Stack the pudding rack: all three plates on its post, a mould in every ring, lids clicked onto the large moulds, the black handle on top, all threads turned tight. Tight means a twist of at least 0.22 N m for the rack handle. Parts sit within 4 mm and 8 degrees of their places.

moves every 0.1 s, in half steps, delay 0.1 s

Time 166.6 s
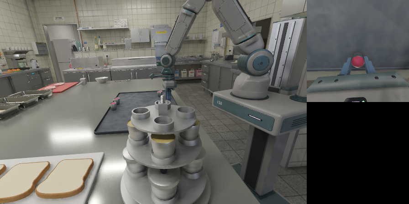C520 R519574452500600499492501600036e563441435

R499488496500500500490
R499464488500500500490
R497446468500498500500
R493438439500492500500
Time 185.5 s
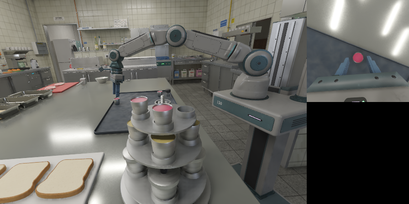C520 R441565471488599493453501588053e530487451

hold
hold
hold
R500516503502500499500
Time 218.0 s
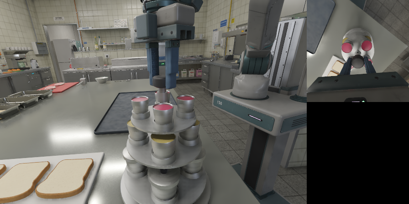C520 R501519325500600500560500420036e578453369

R501500502499512498500
hold
hold
R501500502499500498514
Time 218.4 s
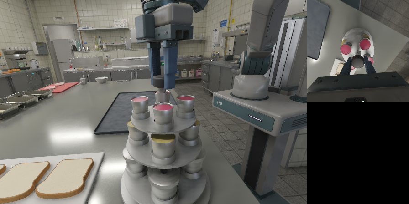C520 R501519325500600500552500415036e580455366

hold
hold
R500500500
R500500500500476500500
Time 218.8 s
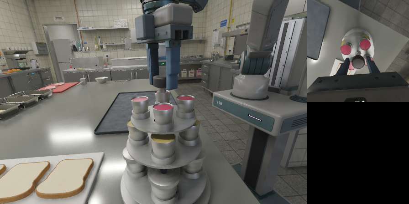C520 R502519325501600499552499414050e580455366

R500500500500434500500
R500500500500404500500
R498500501500394500500
R500500500501392502500
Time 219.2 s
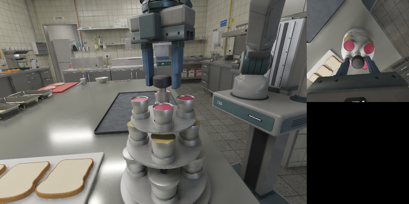C520 R502520325501600500586499450050e578454368

R500498500500392503500e492492513
R500500500500392500500
R498500501500392500500
R498500501500392500500
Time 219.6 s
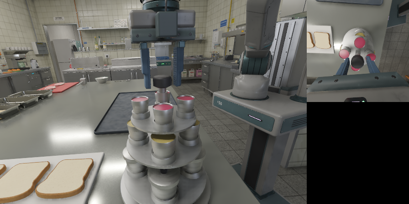C520 R501520325501600500594499535050e575452372

R501498502500392500500
R500498500500392500500
R500500500500392500500
R500502500498392501500
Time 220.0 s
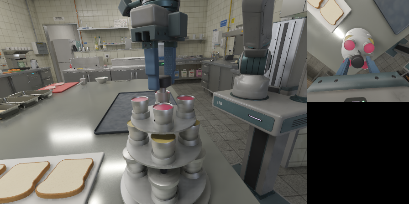C520 R501519325501600500541499591050e572451376

R501500502498392501500
R500500503501392502500
R500500500501392502500
R499500498500392500500
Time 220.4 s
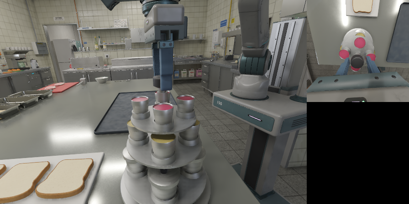C520 R501520325500600500465500594050e570450380

R500498500500392500500
R500500503500392500500
R501500502500392500500
R500500500501392502500
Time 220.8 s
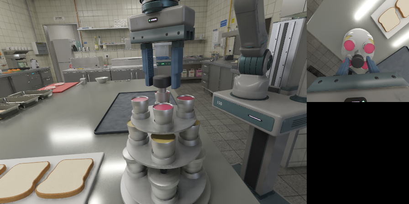C520 R501519325501600500409501541050e567450383

R500500500500392503500
R500500500498392501500e491498511
R500500500500392500500
R500500500500392500500
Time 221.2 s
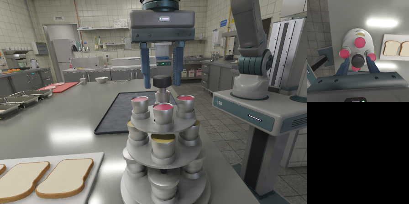C520 R501519325500600500407500464050e564450386

R500500500500392500500
R500498503501394502500
R500500500500394503500
R502500499498392501500
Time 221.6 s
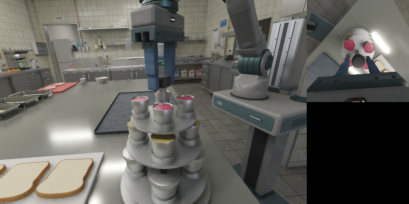C520 R501519325500600500459500409050e561450389

R500500500500392500500
R498500501500416500500
R500500500500456500500
hold
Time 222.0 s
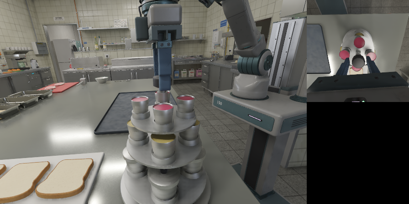C520 R501519325501600500516499401050e559451392

hold
hold
R500500500500502500460
R500500500500502500460
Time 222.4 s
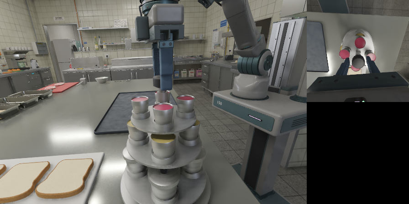C520 R502519325501600499516499401037e559451391

R500500503500500500463
hold
R500500503500524500500
R500500503500566500500
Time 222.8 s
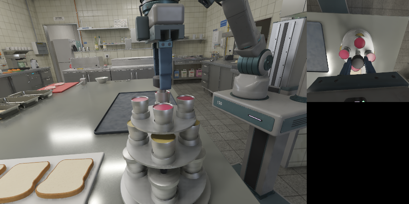C520 R502519325501600499510499401036e559451391

R500500503500596500500
R500500503502608499500
R500500503502610499500
R500500503499610498500
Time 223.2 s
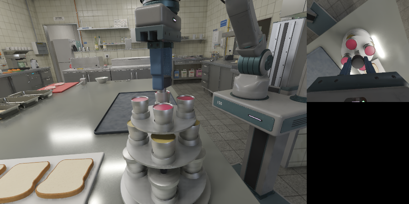C520 R502519325500600499441500419036e562450388

R500500503500608497500
R500500503502608499500
R500500503502610499500
R501500504500610497500
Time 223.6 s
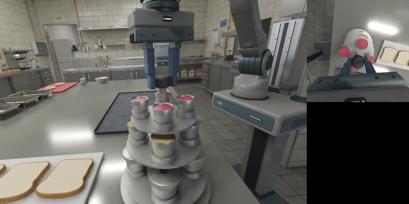C520 R501520325500600499401500484036e565450386

R501500504500608497500
R501500504500608497500
R501500504500610497500
R501500504499610496500
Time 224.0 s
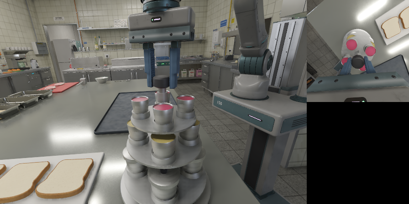C520 R501520325499600500419499559036e568449382

R502500503499608496500
R502500503499608496500e514504478
R502500503498608497500
R502500503498610497500
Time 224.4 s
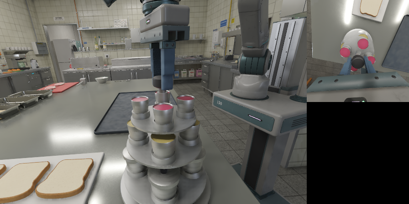C520 R501520325499600501484499599036e571450378

R502500503498610497500
R502500503496608498500
R501500502497608500500
R501500502497608500500
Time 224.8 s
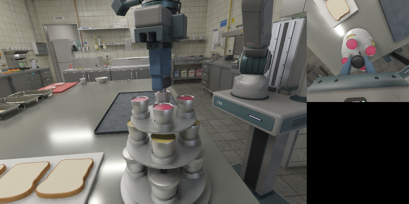C520 R501520325501600501558499581036e573451375

R501500502497610500500
R501500502498610501500
R501500502500608500500
R501500502500608500500
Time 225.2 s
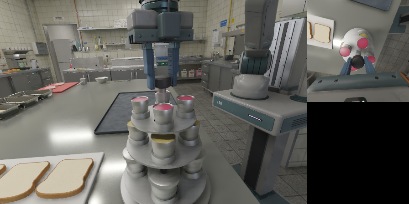C520 R501520325501600500599499515036e575452371

R501500502500608500500
R501500502500608500500
R501500502500584500500
R500500500500542500500
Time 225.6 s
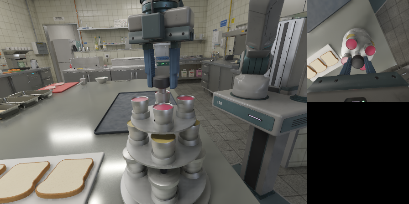C520 R501520325501600500584499446036e578453368

R500500500500512500500
hold
hold
R500500500500500500514
hold
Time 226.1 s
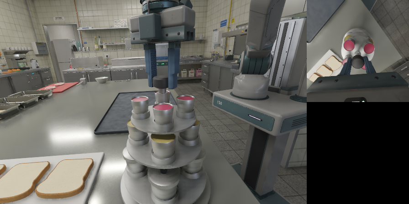C520 R501520325501600500581499441036e578454368

hold
hold
R501500502500474500500e500502500
R501500502500430500500
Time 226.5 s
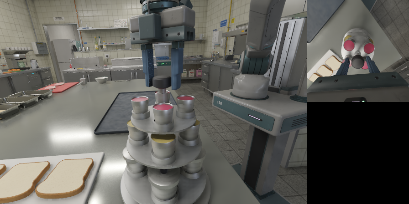C520 R501520325501600500581499441050e578454368

R500498500500400500500
R498498501500388500500
R498500501500386500500
R500500500498386501500
